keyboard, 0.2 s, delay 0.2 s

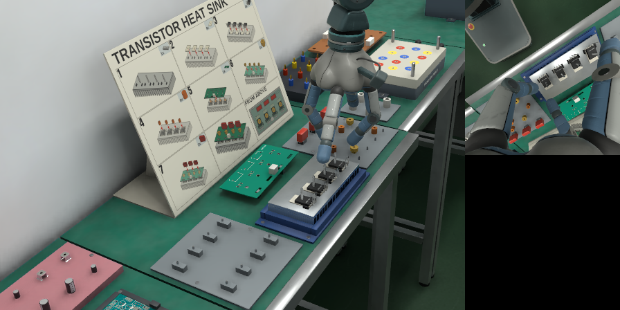R 152 568 996, -6 100 -7, -94 -3 35, 28, tips 0 -23 158, 124 0 138, 0 23 158, -124 0 138. Camera 659, -3 51 86, 100 6 0

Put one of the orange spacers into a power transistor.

> d1 f12 w26 i2 q16 x9 thumb 0 0 1 index 2 0 -1 middle 0 2 2 ring -1 0 -1
